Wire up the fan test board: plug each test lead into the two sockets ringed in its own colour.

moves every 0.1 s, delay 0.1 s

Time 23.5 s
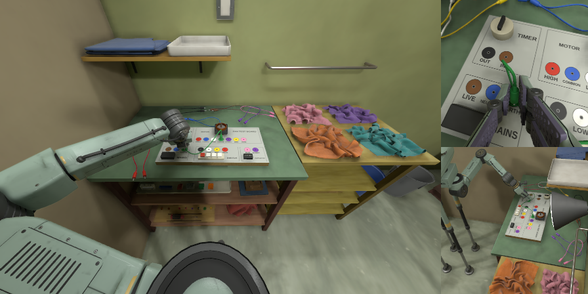C543 R458614376486582556597499526013e414557269

R500500500
hold
R500499500
R500496500
R500492500501500501500
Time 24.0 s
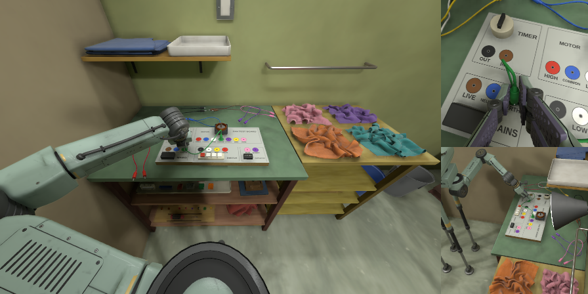C543 R458614376486582555597500526013e414557269

R500494502506500502500
R499499503511500503500
R499502503514500503500
R499501503514500504500
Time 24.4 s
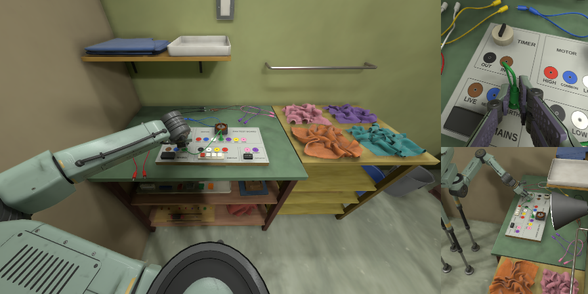C543 R458613377483575563597500526013e413558267

R500501502511500503500
R500501501508500502500
hold
hold
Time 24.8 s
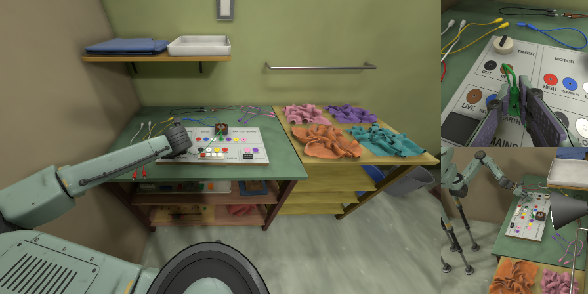C543 R458613377480565574597500526013e411563264

hold
R501503499
R501506498
R501507498
R500505499
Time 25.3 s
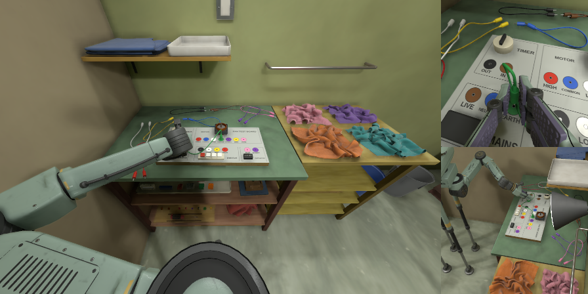C543 R458615377480565574597500526013e411565264

R500504500
R500503500
R500503500496500499500
R500502499492500498500
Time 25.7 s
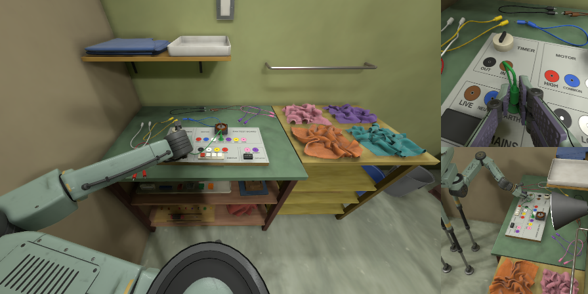C543 R458615377480565574597500526013e411565264

R500501499488500497500
R500501499487500497500e507481510
R501500499487500497500
R501500498489500497500
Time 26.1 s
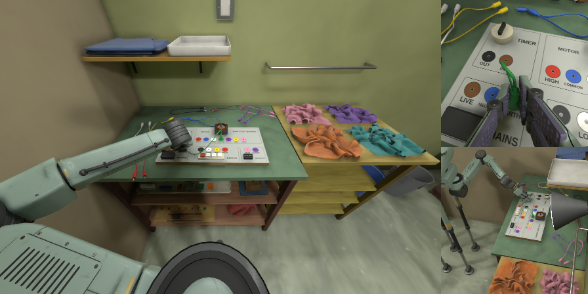C543 R458616377483577562597500526013e413558268

R501500499494500498500
hold
hold
R500500500501500500493
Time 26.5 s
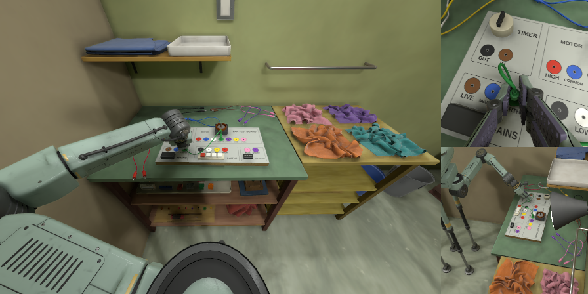C543 R458616376485582556597500526013e414557269

R500501499505500500493
R500501498508500500493
R500503498506500500500
R500505499
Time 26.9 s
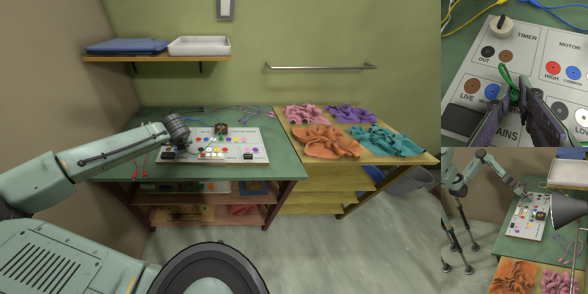C543 R458616376485578561597499526013e413558267

R500507500
R500508500
R500509500
R500511500
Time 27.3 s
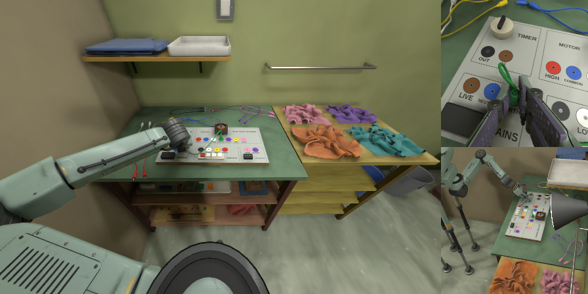C543 R458617376484576563597498526012e412560267

R500513500499500499500
R500516500
R500501501499500500500
R500501501
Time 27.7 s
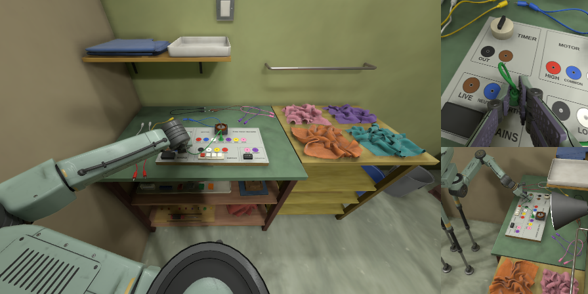C543 R458617376485575564597498526012e412561266

hold
hold
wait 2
R500500500499500500500
R500498500499501500500
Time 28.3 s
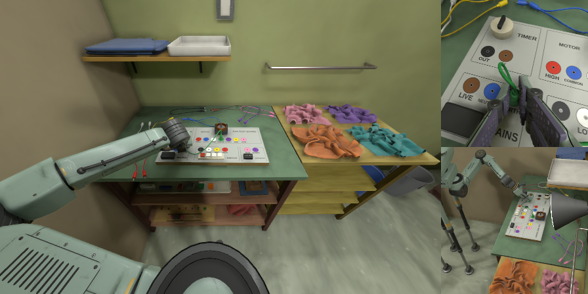C543 R458617376485576563597498526012e412560266

R500497500500507500500
R500497500501512500500
R500498500501515500500
R500498500500516500500
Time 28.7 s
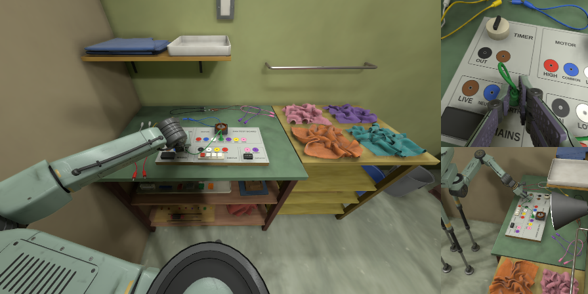C543 R458617375490577563598498517012e411561263

R500498500500516500500
R500499500500516500500
R500499500501516500500
R500499500501516500500e498507492
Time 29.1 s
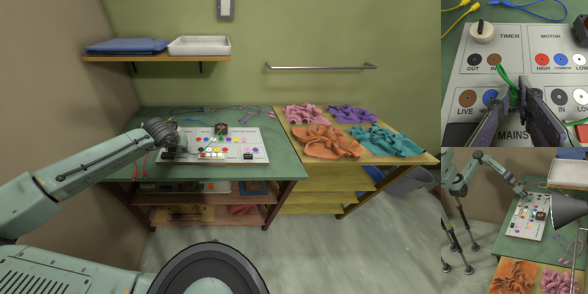C543 R458617376507577563600498491012e410565257

R500499500500516500500
R500499500500515500500
R500499500501510500500
hold
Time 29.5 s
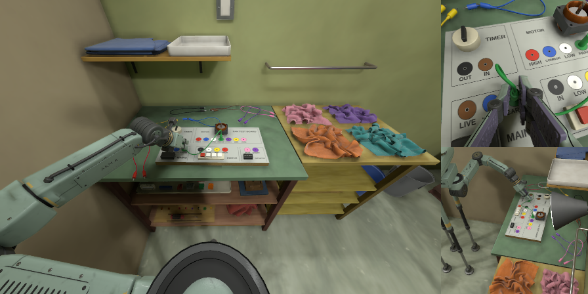C543 R458616376521577560595497470012e409569255

hold
hold
R500501500
R500502500
hold
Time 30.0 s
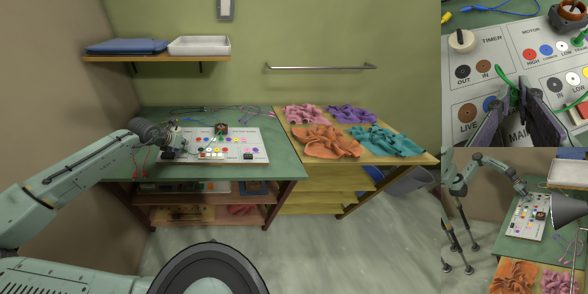C543 R458616376522577561595498469012e409569255

hold
R500502500499500500510
R500502500499500500508
hold
